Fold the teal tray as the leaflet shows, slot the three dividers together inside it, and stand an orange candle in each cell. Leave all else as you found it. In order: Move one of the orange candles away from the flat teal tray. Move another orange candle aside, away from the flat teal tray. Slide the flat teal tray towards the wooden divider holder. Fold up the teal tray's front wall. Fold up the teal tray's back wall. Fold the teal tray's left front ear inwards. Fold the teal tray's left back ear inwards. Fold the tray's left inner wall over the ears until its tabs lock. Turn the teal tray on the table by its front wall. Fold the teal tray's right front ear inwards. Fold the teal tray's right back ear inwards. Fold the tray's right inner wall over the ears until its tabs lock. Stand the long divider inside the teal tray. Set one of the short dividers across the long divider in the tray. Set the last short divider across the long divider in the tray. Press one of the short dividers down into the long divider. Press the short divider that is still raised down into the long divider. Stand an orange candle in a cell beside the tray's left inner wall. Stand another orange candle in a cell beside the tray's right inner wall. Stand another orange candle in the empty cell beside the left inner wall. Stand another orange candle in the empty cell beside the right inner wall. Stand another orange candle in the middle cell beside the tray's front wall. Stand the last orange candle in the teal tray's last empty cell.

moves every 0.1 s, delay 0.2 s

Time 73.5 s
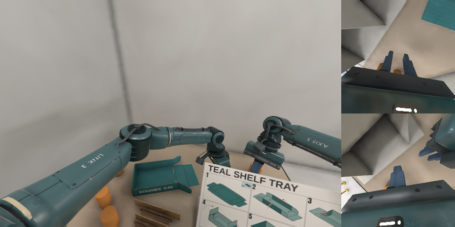C527 R576613328475594478428497569000e611555268 L556632342526596490484515598028e474561319 E516527

B500499530
B500499541
B500499551
B500499559
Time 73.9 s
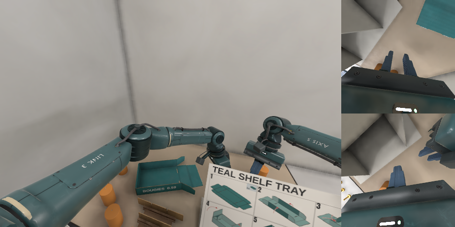C527 R576613328475594478428496569000e611555268 L556632342526596490484514598028e474561319 E516527

B500499567
B501499571
B501498575
B501498575
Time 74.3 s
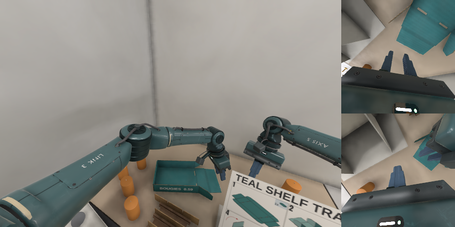C527 R576613328475594478428497569000e611555268 L556632342526596490484514598028e474561319 E516527

B500498575
B500499572
B500499567
B501499560
